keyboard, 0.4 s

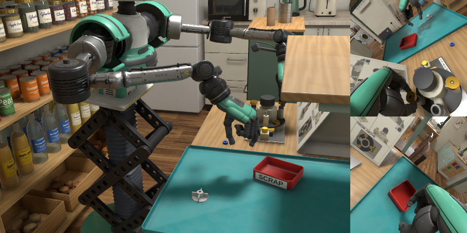R 160 455 876, 0 100 -1, 96 0 -29, 22, tips 15 21 124, 15 73 125, 6 43 74, -10 40 66, -21 39 60. L 349 458 1168, 1 100 1, 8 -1 100, 9, tips 16 -30 124, 15 -63 125, 7 -44 64, -10 -41 57, -22 -41 52. Base. Camera 558, -2 39 92, 100 5 0

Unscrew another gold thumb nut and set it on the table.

R> x1 L> r1 q40 x9 ring 0 -1 -1 little 0 -1 -1
